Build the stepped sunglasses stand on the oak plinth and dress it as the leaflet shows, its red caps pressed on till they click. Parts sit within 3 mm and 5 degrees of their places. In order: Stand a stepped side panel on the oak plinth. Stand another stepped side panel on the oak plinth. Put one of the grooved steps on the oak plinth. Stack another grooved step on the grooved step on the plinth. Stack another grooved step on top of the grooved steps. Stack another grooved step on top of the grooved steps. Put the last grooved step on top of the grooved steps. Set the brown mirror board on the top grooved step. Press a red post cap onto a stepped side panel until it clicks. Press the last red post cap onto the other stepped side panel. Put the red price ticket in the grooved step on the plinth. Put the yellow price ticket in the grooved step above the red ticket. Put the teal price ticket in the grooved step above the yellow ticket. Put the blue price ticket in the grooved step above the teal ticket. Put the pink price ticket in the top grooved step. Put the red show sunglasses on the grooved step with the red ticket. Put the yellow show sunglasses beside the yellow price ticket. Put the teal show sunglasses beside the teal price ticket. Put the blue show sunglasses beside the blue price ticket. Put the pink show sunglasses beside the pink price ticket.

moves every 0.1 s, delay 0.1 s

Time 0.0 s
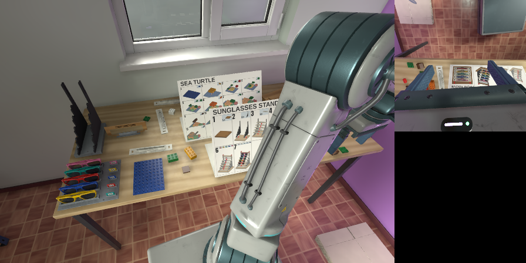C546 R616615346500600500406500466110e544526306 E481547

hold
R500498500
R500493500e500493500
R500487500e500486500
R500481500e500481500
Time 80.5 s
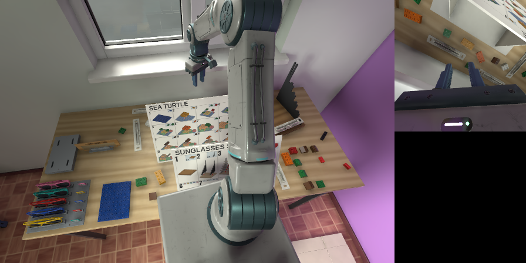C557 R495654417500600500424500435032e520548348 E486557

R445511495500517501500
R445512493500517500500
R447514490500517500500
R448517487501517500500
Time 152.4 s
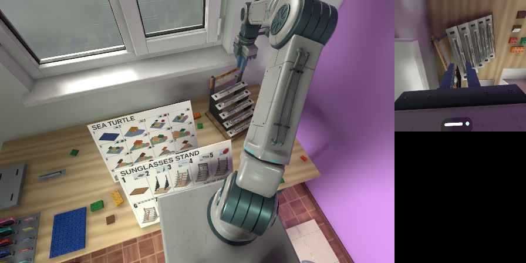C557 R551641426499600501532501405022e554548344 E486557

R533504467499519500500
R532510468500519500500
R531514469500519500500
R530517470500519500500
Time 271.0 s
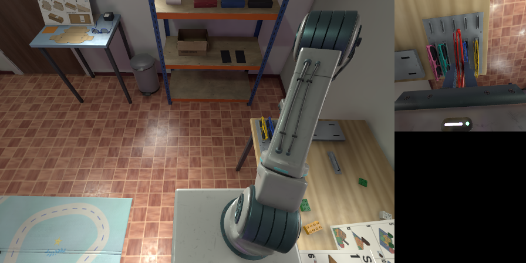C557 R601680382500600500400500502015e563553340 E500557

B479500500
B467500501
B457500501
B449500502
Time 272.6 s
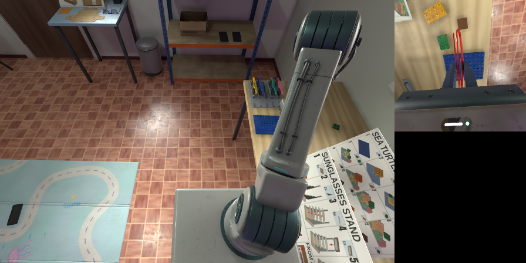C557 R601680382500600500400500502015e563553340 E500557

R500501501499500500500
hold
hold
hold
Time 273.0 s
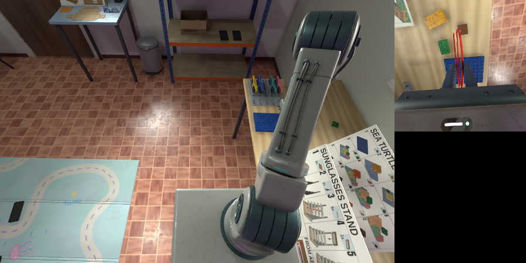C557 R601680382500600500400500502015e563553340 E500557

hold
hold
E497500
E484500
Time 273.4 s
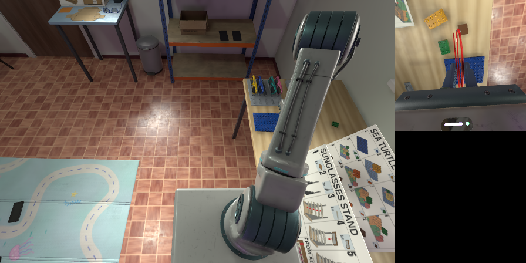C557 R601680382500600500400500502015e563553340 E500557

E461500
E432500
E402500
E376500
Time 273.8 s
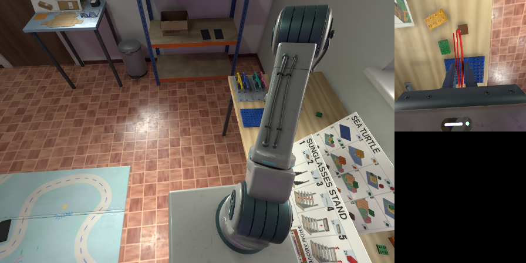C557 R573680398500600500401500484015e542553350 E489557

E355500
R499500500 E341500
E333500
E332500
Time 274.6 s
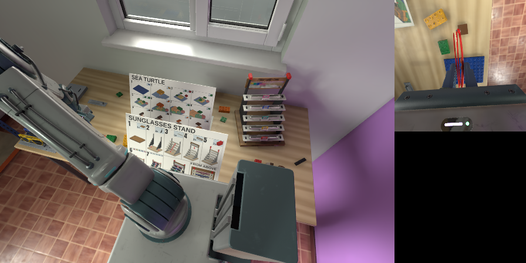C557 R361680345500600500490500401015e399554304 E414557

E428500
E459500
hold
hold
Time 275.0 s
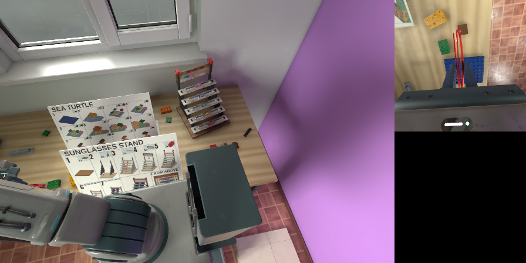C557 R334680297500600500521500402015e383554269 E396557

hold
hold
hold
hold
R510494513500499500500
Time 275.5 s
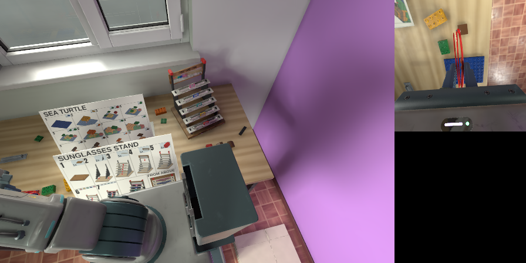C557 R333680295500600500522500402015e383554268 E396557

R520488526500498500500
R528483537
R532482540500498500500
R533482540500497499500
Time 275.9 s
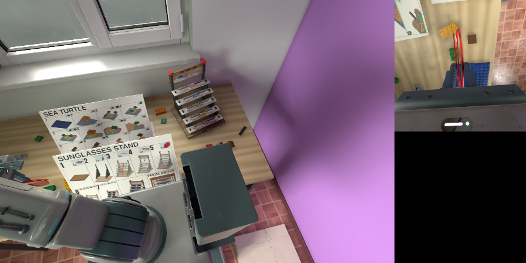C557 R344674309500600500525500403015e390547277 E396557

R534483539500497499500
R536485538500498500500
R538488537500498500500
R540490536500498500500
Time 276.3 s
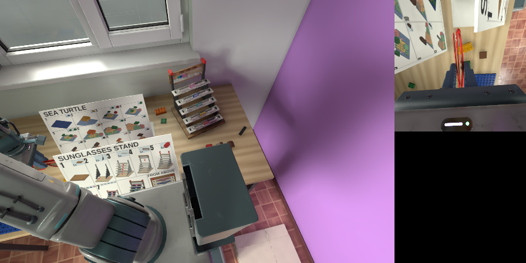C557 R361667328500600500529500404015e399541287 E396557

R542493535500497499500
R545496532500497499500
R546499529500498500500
R548503526500498500500
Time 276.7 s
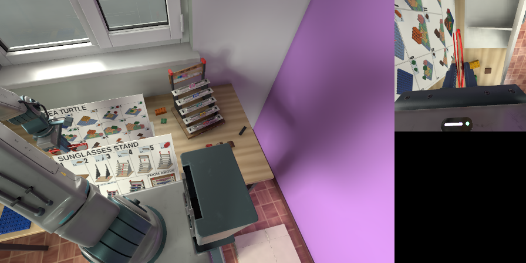C557 R378665340500600500532500405015e409537296 E396557

R549506524500498500500e518498519
R550508523500498500500
R550509521500498500500
R550510520500497499500
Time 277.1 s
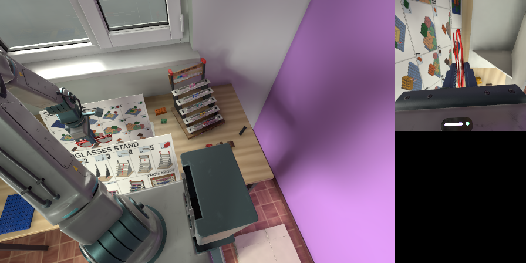C557 R399669351500600500535500406015e418536305 E396557

R550511519500497499500
R550512518500498500500
R551511519500498500500
R551511519500498500500
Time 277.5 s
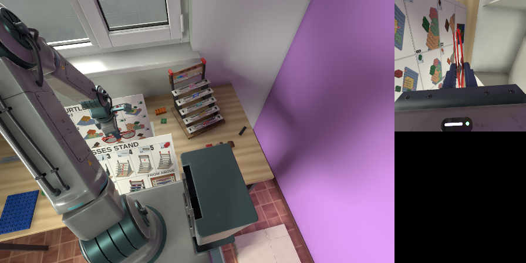C557 R421673359500600499539499408015e429538316 E396557

R550512518500497500500
R551512518
R551511519501498500500
R551511519501498500500
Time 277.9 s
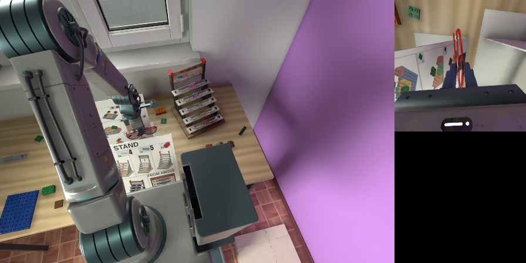C557 R443679367500600500542500409015e443542326 E396557

R550510520500497499500
R550510520500497499500e528513516
R549509520500498500500e529514515
R547508520500498500500
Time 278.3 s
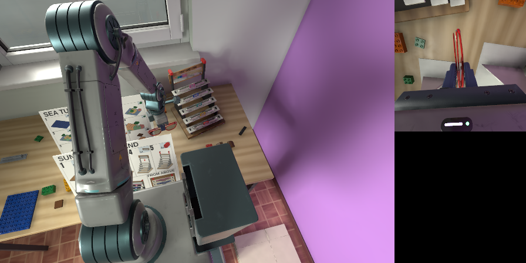C557 R467684377500600499546499411015e456548333 E396557

R544507519500498500500
R535506515
R527504512501499500500
R521503509
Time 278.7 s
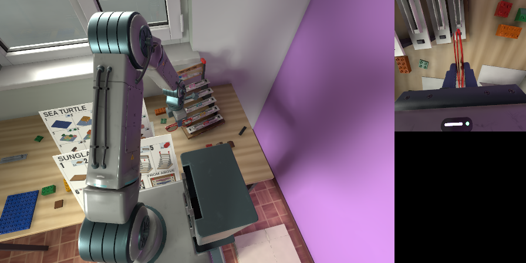C557 R480686383500600499547499412015e467553337 E396557

R519502508500499499500
R519503509500499499500
R518503509500499500500
R518502508
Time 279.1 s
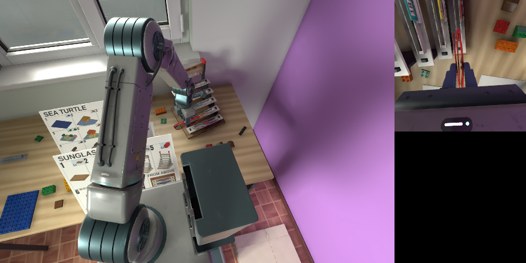C557 R488687387501600499549499413015e472556339 E396557

R519502508501499500500
R519503508
R519503508500499500500
R518502509
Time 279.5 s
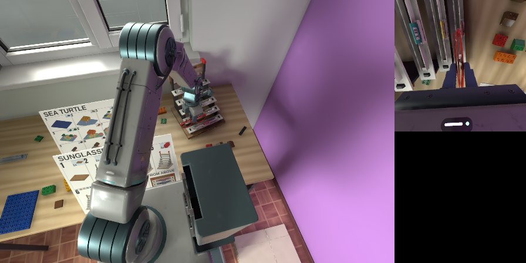C557 R496688391501600500550500413015e477560340 E396557

R518502509500499500500
R518502508
R519503508500499500500
R518502509
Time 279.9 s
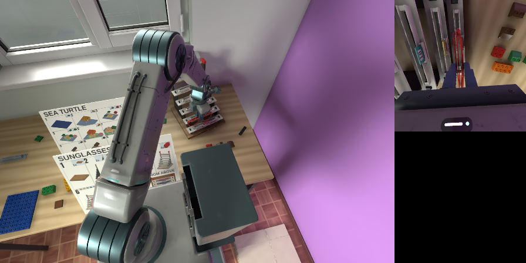C557 R504689395500600500551499414015e482564341 E396557

R517503509
R512508508
R506513507
R502510504
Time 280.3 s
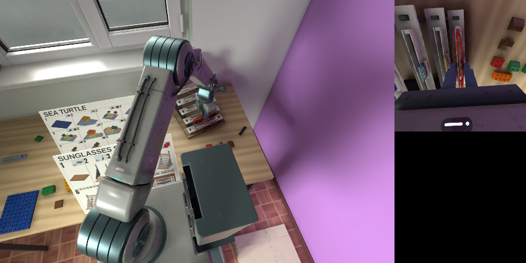C557 R510693398500600500551499414015e485569343 E396557

R500503501
hold
hold
R499502501500499500500
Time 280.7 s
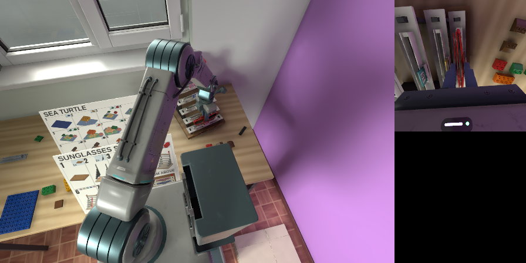C557 R510694398501600500551500414015e485570344 E396557

R498504501
R498506500500499499500
R499506500
R500506501500500500500e497505503
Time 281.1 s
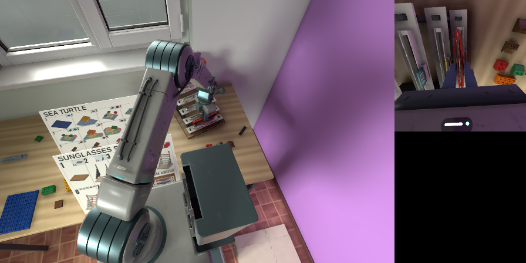C557 R509696399501600500552499415015e485572345 E396557

R500506501
R499505501
R499503501
hold
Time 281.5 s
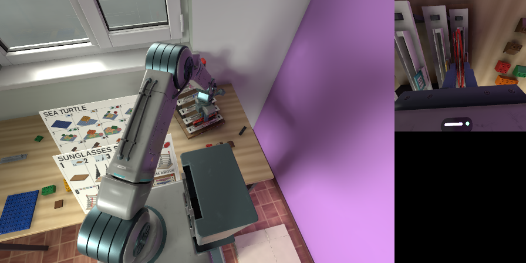C557 R509698399501600499552499415015e484574346 E396557

hold
hold
R500500500501500500510
R500499499501500500504
R499496501
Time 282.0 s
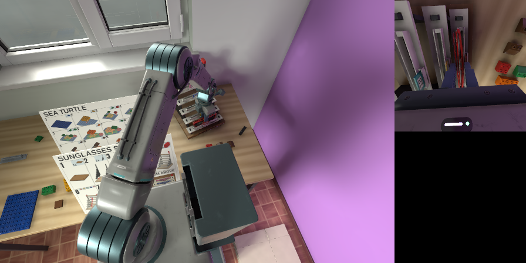C557 R509698399501600500552499415023e484573346 E396557

R499493501
R500487500
R500485499
R500490499
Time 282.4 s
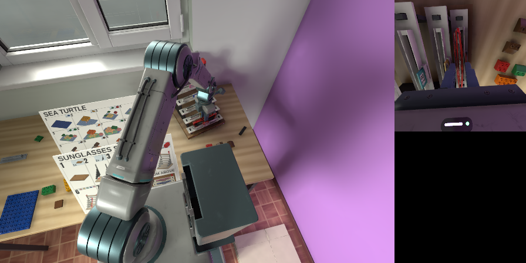C557 R509694399501600500552500415019e484570344 E396557

hold
hold
R501500500
hold
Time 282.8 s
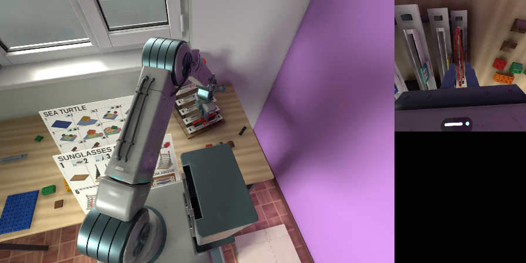C557 R509692399501600500552500415019e484569344 E396557

R500492499500500501510
R499479498
R499470497
R499472498
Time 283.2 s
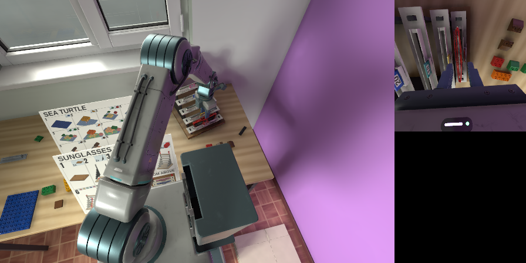C557 R509685398500600500552500415029e483564341 E396557

R499481499
R500491499
R500498500
hold
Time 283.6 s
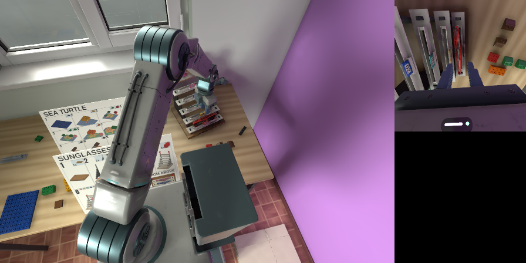C557 R509680398500600500552500415029e483560339 E396557

hold
hold
B501500500
B507500498
R500500499 B518500494
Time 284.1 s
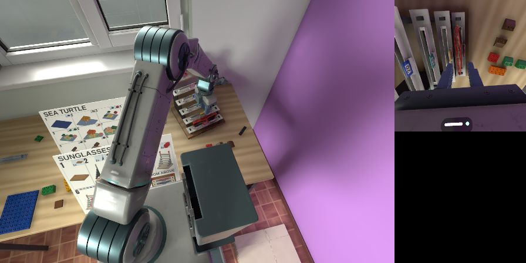C557 R508680398500600500552500415029e482560339 E396557

B532500489
R498499499500500500500 B544499485
R499499500 B553499481
B559499479
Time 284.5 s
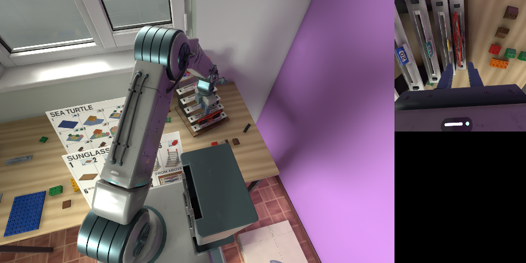C557 R509680398500600500552500415029e480560338 E396557

B562499479
B563499478
B560499479
B554499481
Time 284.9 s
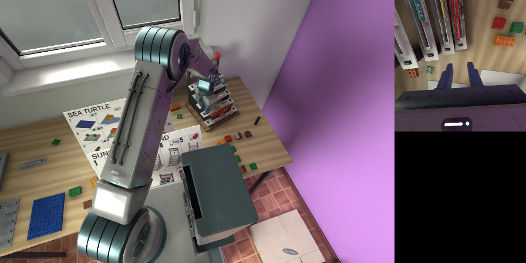C557 R509680398500600500552500415029e483561339 E396557

B545499484
B535499488
B522500494
B509500499
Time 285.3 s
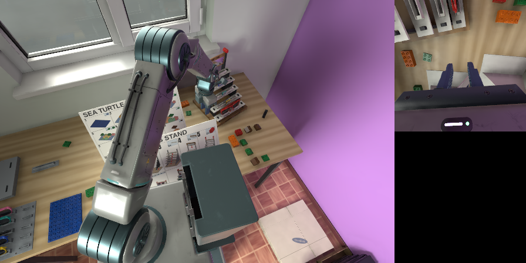C557 R509680398500600500552500415029e484561339 E396557

hold
hold
hold
hold
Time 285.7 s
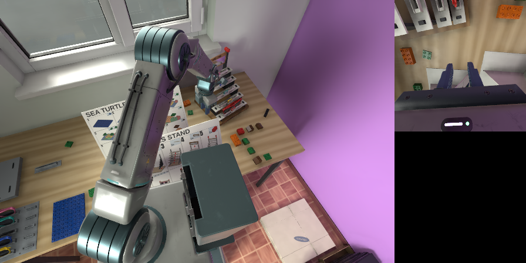C557 R509680398500600500552500415029e483561339 E396557

hold
hold
E506500
E525500
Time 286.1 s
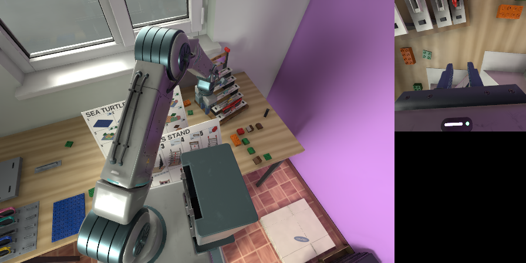C557 R510680398500600500552500415029e484561339 E396557

E554500
E587500
E616500
E639500
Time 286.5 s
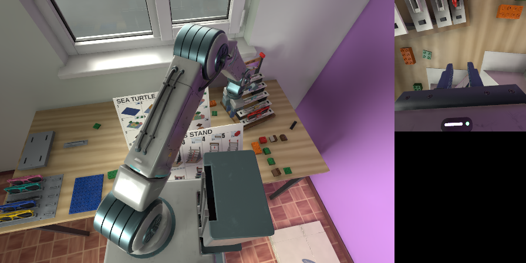C557 R559680387500600500523500403029e516561339 E414557

E653500
E657500
E652500
E636500
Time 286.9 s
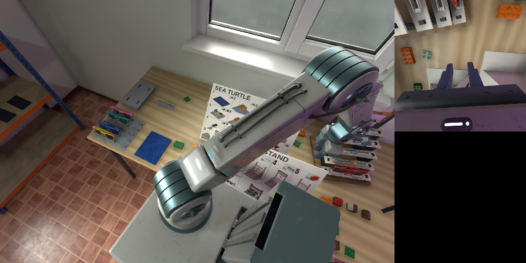C557 R641680319500600500459500409029e578561308 E452557

E612500
E581500
E547500
hold
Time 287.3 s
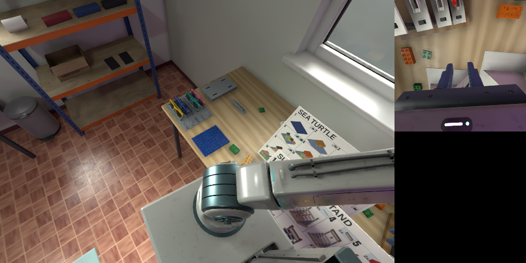C557 R664680256500600500426500433029e601561271 E475557

hold
hold
hold
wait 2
R491494512
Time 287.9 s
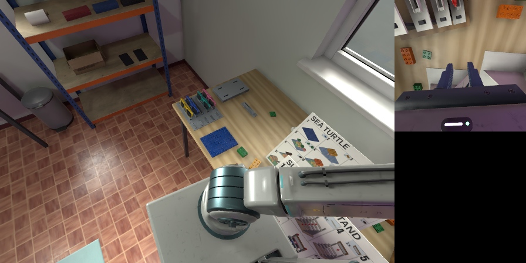C557 R664680252500600500424500435029e602561268 E477557

R481489525500501500500
R474484536
R470483539500501500500
R469483541500501500500
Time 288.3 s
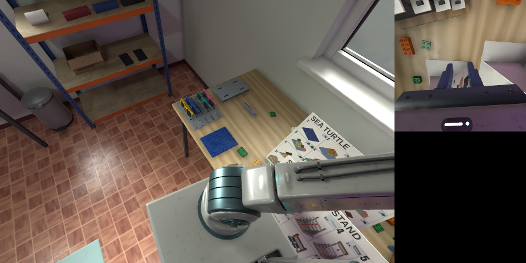C557 R656675263500600500423500436029e595550276 E477557

R469484541500502500500
R468485542
R467487542500501501500
R467489542500501501500
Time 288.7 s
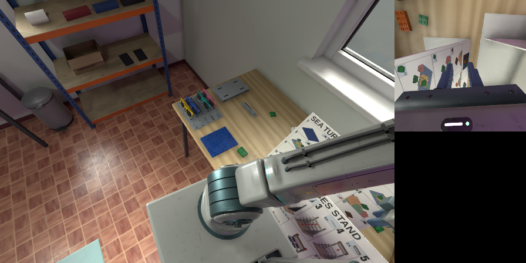C557 R642668281501600500422500437029e585539286 E477557

R467490542
R466492541501501500500
R465495541
R465497541500502501500
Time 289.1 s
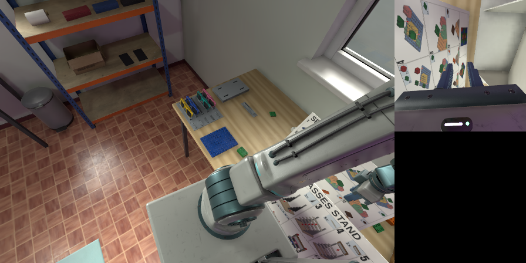C557 R627664299501600500421501438029e575533295 E477557

R465499542
R464501541500501500500
R464502540500501500500
R464503540
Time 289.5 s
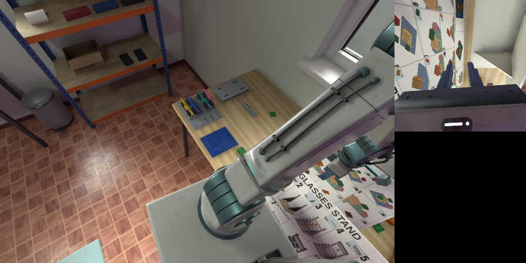C557 R611664317501600500420500440029e566530304 E477557

R464505541500501501500
R463506540501502500500e482500525
R463507539
R463507539500501500500
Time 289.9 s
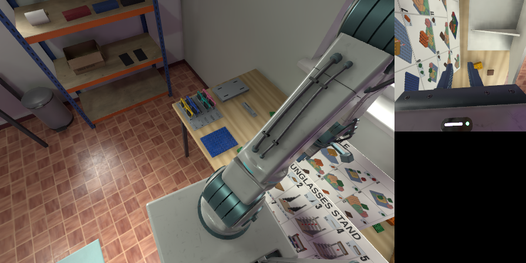C557 R595666334501600500419500442029e558530315 E477557

R463508539500501501500
R463509539500501501500
R463509538500501500500
R463510538500501500500
